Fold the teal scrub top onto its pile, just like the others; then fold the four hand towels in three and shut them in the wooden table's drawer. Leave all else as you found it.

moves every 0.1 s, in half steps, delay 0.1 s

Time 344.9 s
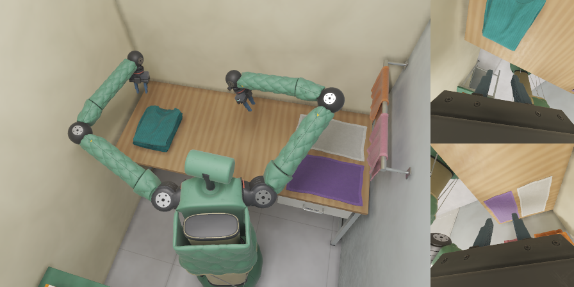C557 R526855535544588479542500591041e611790484 L362848569493596472600505493041e302816477

R553492470498502492500e516488466 L515478476496516498500
R542492477e520504481 L512482479496512498500
R535496482499502497500 L511486483496510498500
R526498487 L510490490e511490508
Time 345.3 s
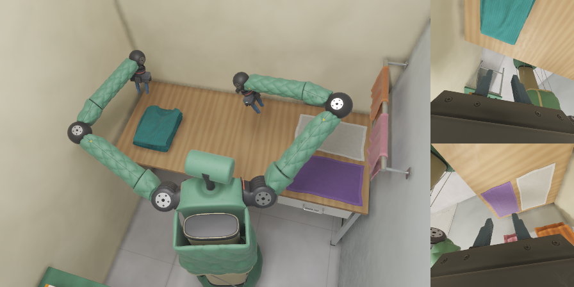C557 R535854530547586478543500590041e617789476 L364844565492595470598503482041e302815476

R518498492499500497500 L508492493500502500500
L506494494500502500500
hold
hold
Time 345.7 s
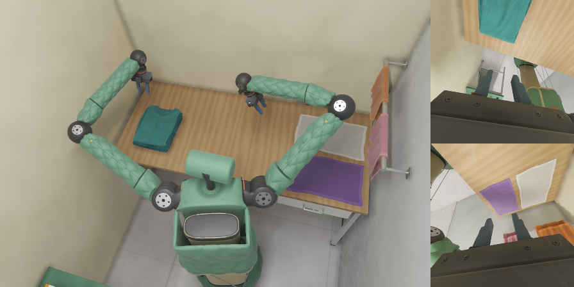C557 R537854530548585477543500590041e618790475 L365844565491595470598503481041e303813476

hold
hold
R502498496 L502496496
R502500496
hold
